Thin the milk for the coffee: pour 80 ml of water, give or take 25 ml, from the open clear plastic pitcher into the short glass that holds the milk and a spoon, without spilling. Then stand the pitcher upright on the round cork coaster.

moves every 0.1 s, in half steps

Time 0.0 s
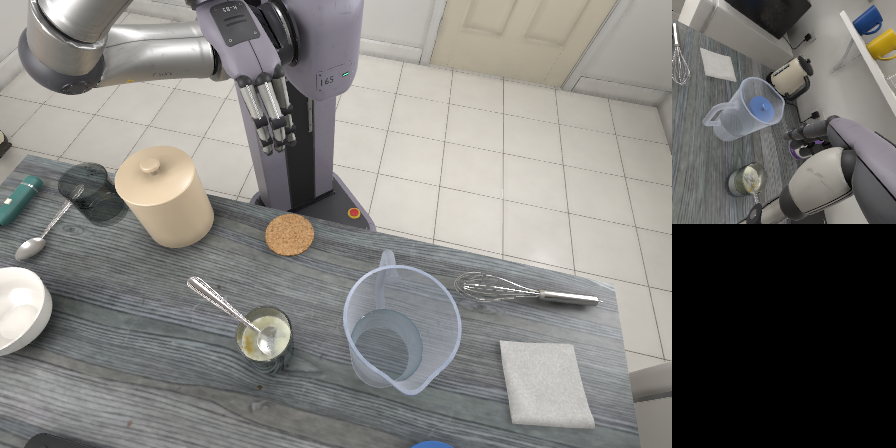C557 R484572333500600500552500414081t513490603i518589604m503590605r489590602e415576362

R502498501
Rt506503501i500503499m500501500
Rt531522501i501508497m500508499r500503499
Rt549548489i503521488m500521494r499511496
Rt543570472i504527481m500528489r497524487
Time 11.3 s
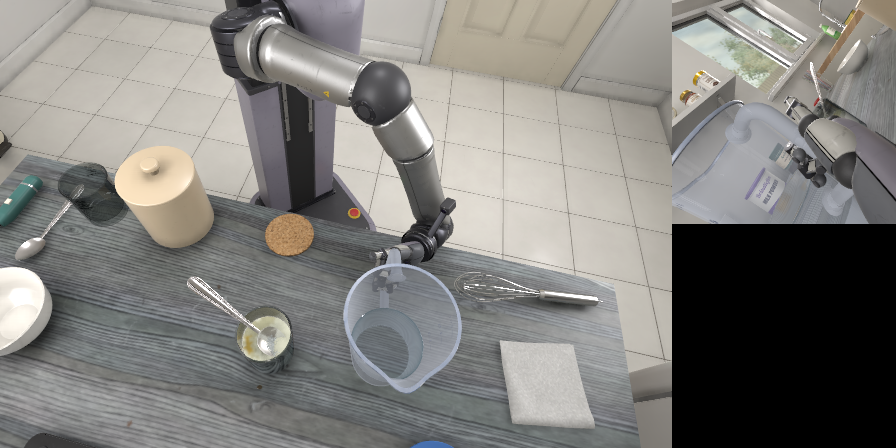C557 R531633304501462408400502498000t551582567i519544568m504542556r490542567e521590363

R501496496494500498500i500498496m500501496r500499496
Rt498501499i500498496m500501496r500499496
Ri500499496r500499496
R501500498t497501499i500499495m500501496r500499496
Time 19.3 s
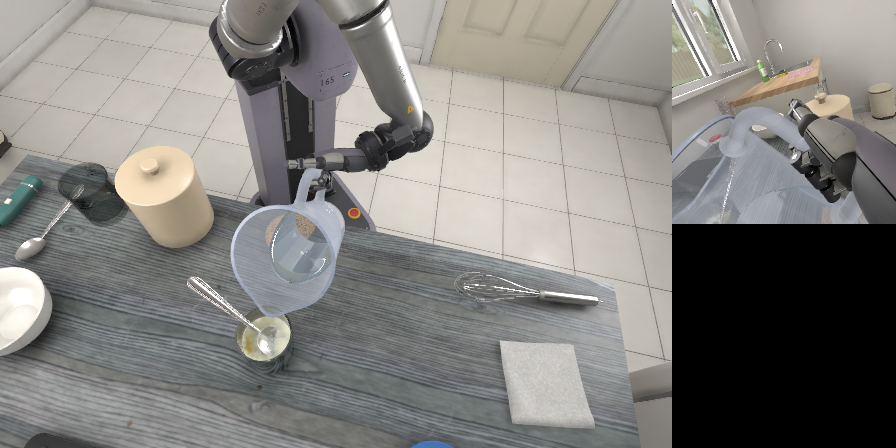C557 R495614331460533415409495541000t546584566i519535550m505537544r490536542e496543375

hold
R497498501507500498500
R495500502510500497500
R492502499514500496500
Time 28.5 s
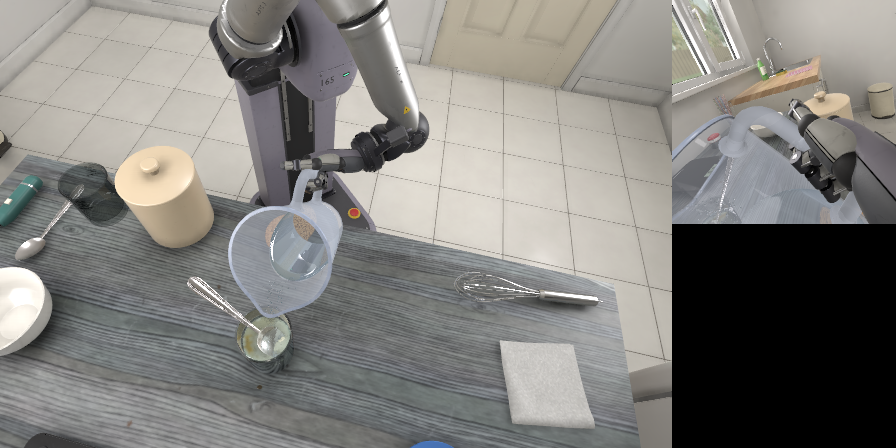C557 R494615331460534415409495541000t546584566i519535549m505537544r490536542e496543375

hold
hold
hold
hold
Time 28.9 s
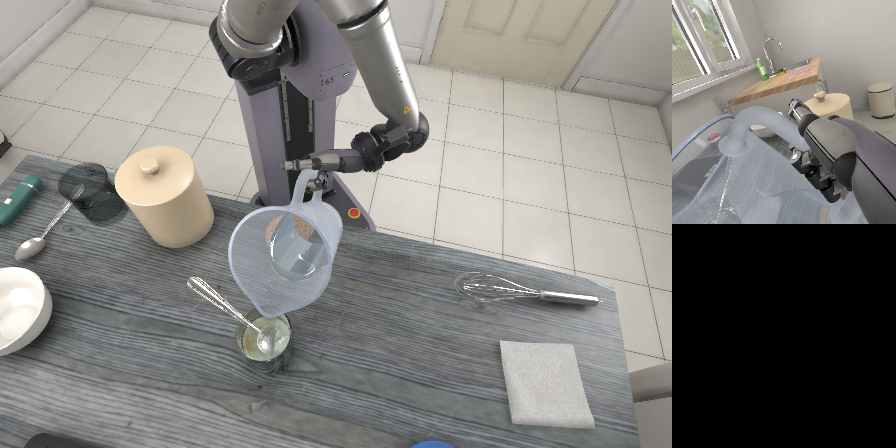C557 R494615331460534415409495541000t546584566i519535549m505537544r490536542e496543375

hold
hold
hold
hold
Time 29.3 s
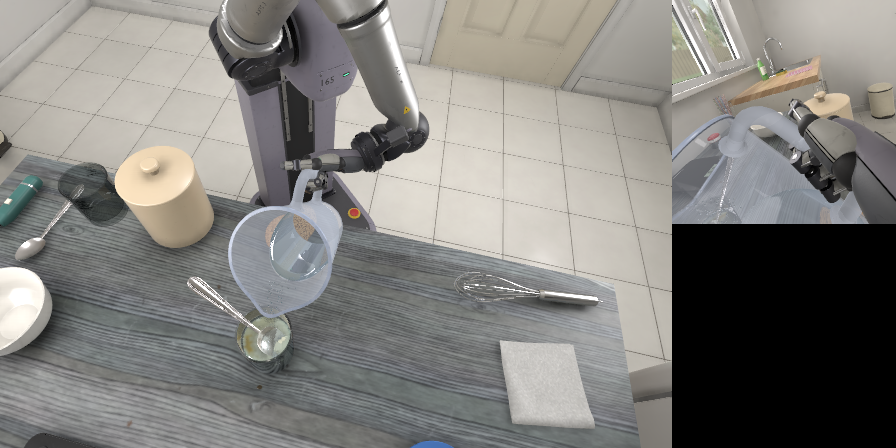C557 R494615331460534415409495541000t546584566i519535549m505537544r490536542e496543375

hold
hold
hold
hold
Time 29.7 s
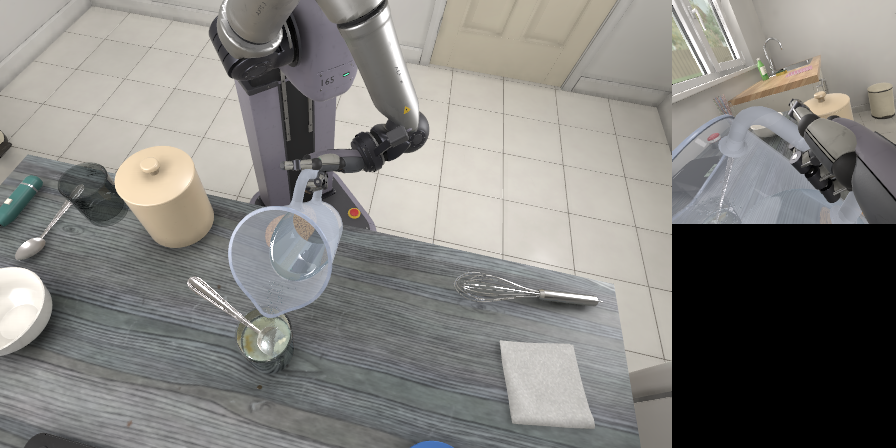C557 R494615331460534415409495541000t546584566i519535549m505537544r490536542e496543375

hold
hold
hold
hold
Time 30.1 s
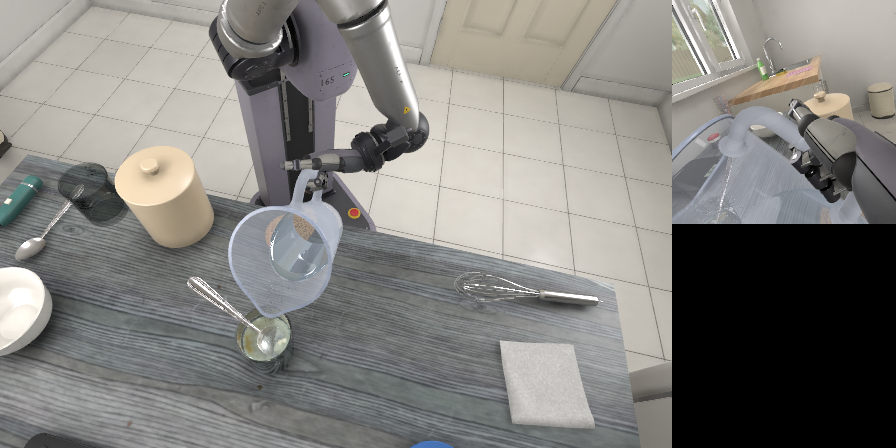C557 R494615331460534415409495541000t546584566i519535549m505537544r490536542e496543375

hold
hold
hold
hold
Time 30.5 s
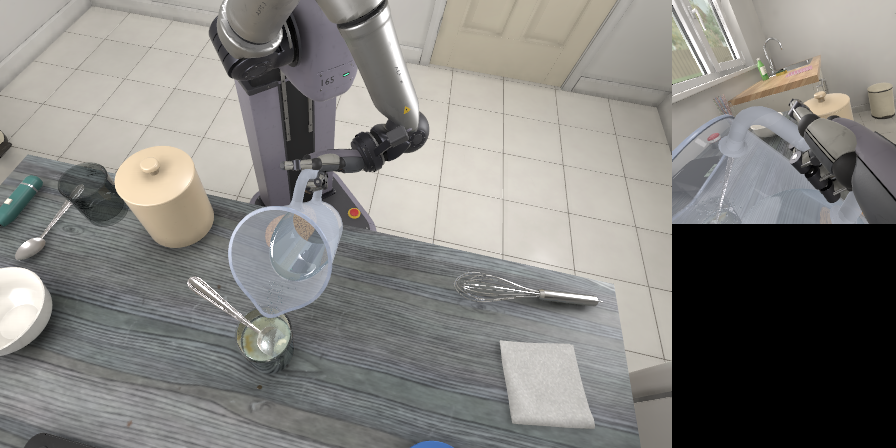C557 R494615331460534415409495541000t546584566i519535549m505537544r490536542e496543375

hold
hold
hold
hold
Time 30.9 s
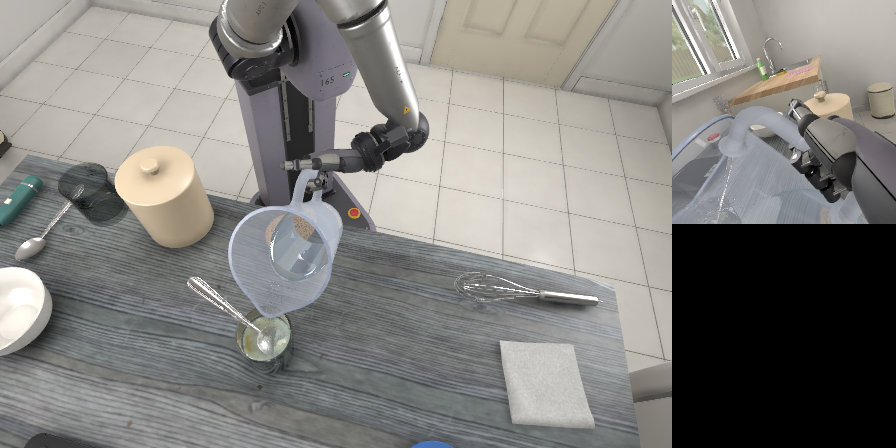C557 R494615331460534415409495541000t546584566i519535549m505537544r490536542e496543375

hold
hold
hold
hold
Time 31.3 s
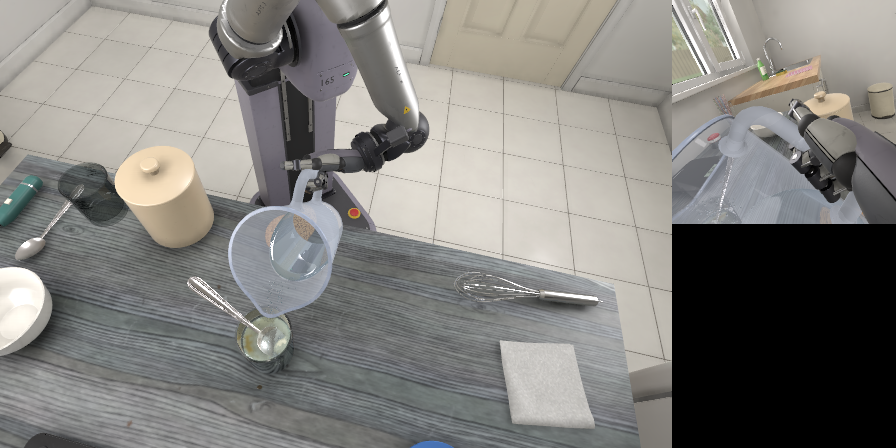C557 R494615331460534415409495541000t546584566i519535549m505537544r490536542e496543375

hold
hold
hold
hold
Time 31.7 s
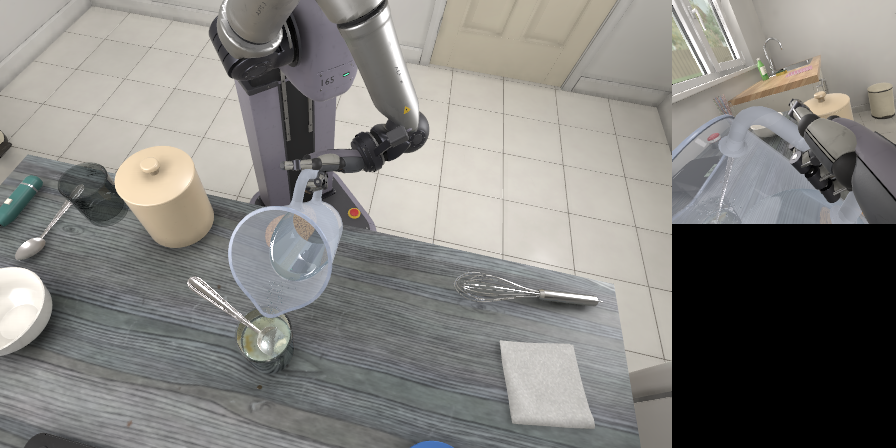C557 R494615331460534415409495541000t546584566i519535549m505537544r490536542e496543375

hold
hold
hold
hold
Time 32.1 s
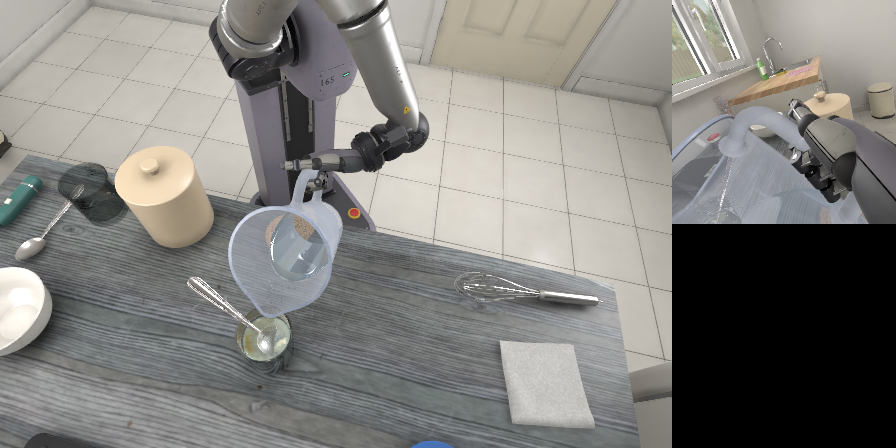C557 R494615331460534415409495541000t546584566i519535549m505537544r490536542e496543375

hold
hold
hold
hold
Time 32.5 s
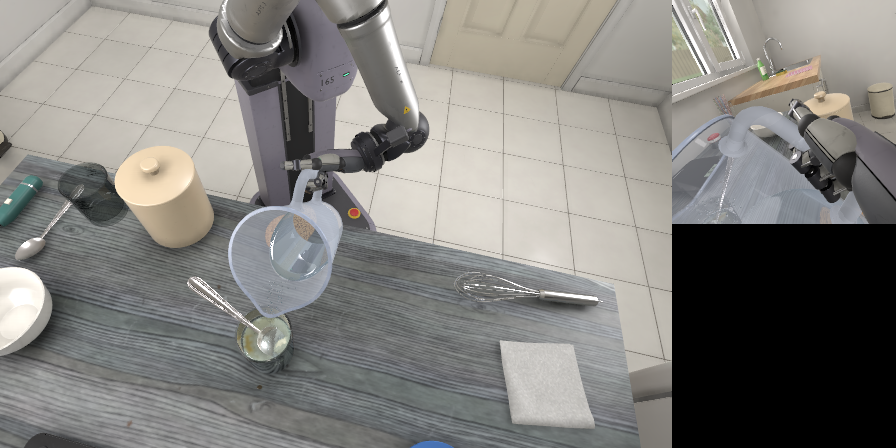C557 R494615331460534415409495541000t546584566i519535549m505537544r490536542e496543375

hold
hold
hold
hold
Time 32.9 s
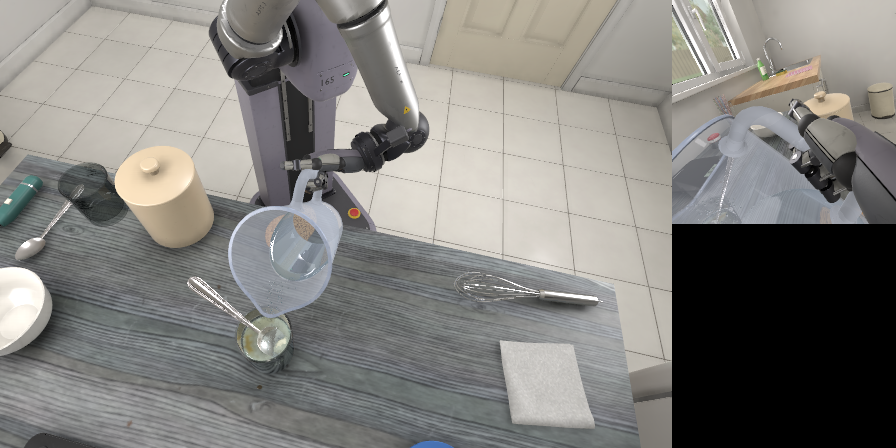C557 R494615331460534415409495541000t546584566i519535549m505537544r490536542e496543375

hold
hold
hold
hold
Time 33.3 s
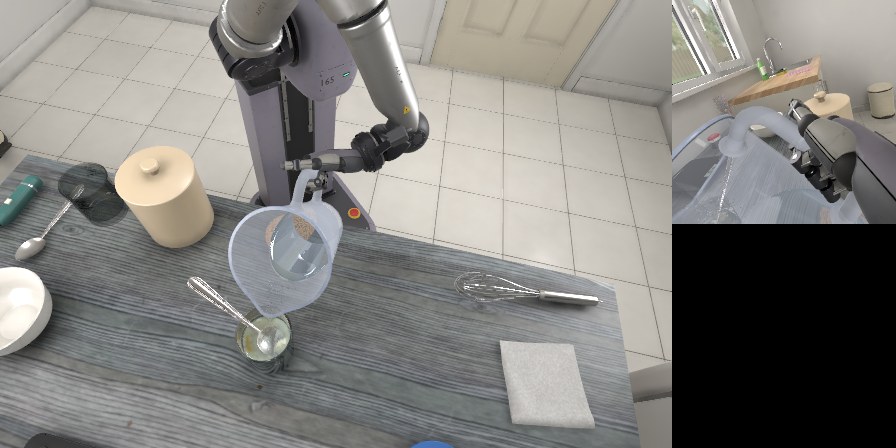C557 R494615331460534415409495541000t546584566i519535549m505537544r490536542e496543375

hold
hold
hold
hold
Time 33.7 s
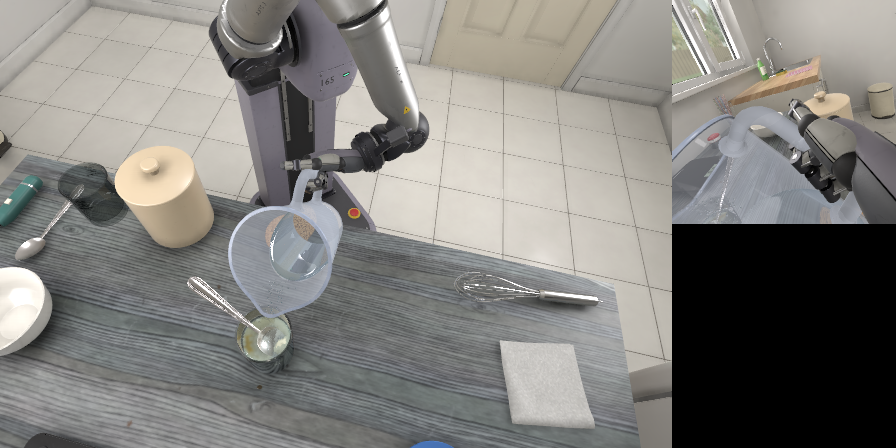C557 R494615331460534415409495541000t546584566i519535549m505537544r490536542e496543375

hold
hold
hold
hold
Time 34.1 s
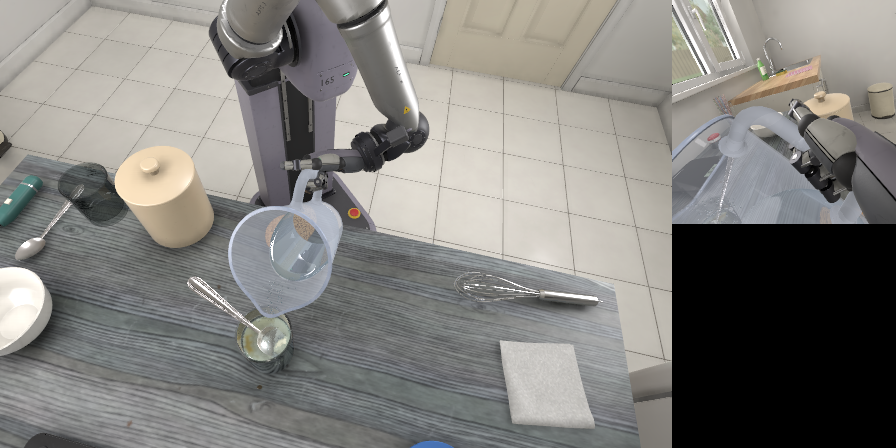C557 R494615331460534415409495541000t546584566i519535549m505537544r490536542e496543375

hold
hold
hold
hold
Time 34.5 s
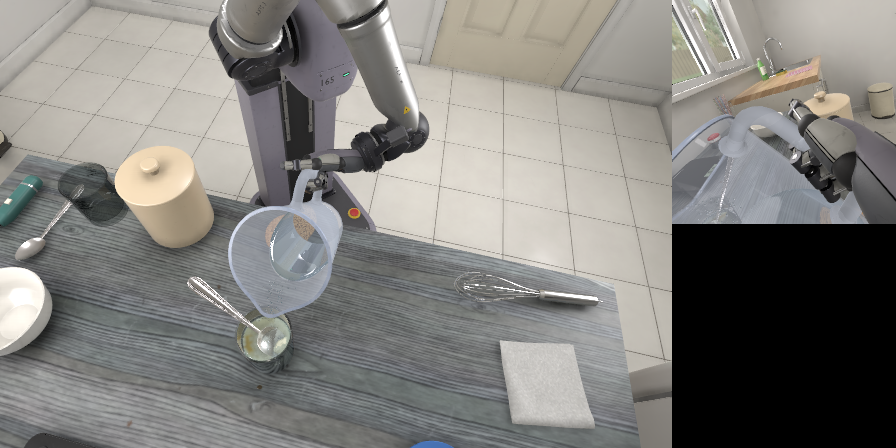C557 R494615331460534415409495541000t546584566i519535549m505537544r490536542e496543375

hold
hold
hold
hold
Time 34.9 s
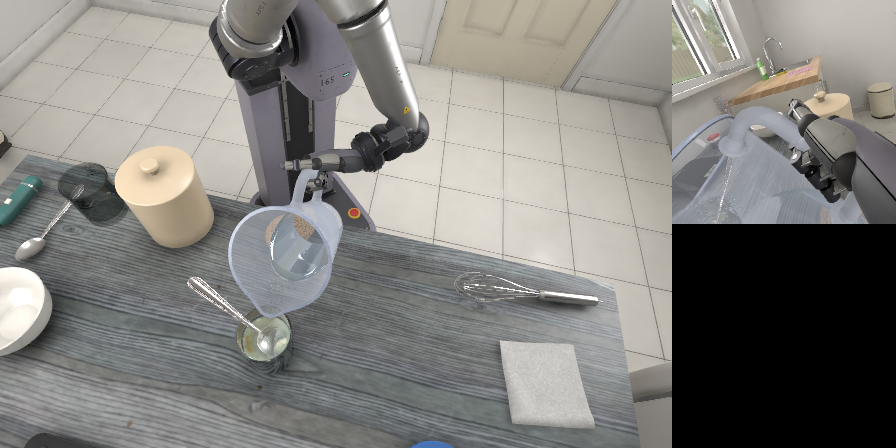C557 R494615331460534415409495541000t546584566i519535549m505537544r490536542e496543375

hold
hold
hold
hold
